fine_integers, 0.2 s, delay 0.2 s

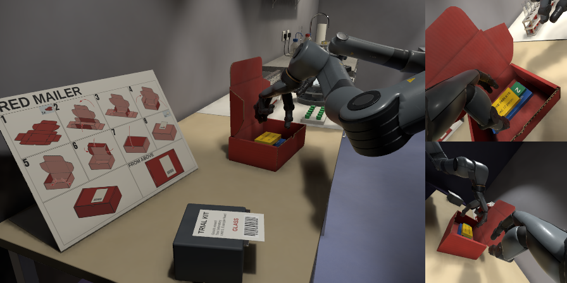R 551 -280 158, 30 50 -81, 42 69 58, 3, tips 17 33 124, 25 61 125, 6 44 75, -13 40 67. L 573 -67 106, 0 2 -100, -93 37 1, 71, tips 17 -3 124, 28 -91 125, 6 -91 124, -13 -40 67. Base. Camera 354 868 404, 39 -85 -36, -91 -41 -1
55119,-28027,15811,7648,27423,8850,306,1709,3272,12352,2473,6069,12500,560,4387,7485,-1312,4045,6668,57330,-6739,10609,-17607,25897,317,7141,1671,-296,12354,2759,-9087,12483,560,-9086,12442,-1311,-4034,6690,0,0,0

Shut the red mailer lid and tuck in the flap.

61698,-30063,14815,7931,25322,11600,0,1712,4048,12351,2437,5188,12499,560,4345,7484,-1314,4003,6668,55533,-5588,12115,-9776,29673,526,7211,1678,-252,12352,2734,-9124,12480,560,-9115,12443,-1312,-4065,6624,-5,1,0
